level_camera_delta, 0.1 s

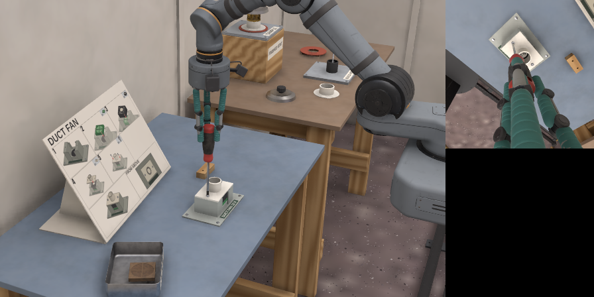R -25 735 1528, -1 100 0, -93 -1 37, 31. Base. Camera 1792, 1 45 89, 100 -2 0

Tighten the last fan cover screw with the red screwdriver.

R500504500500500500469 B500500500
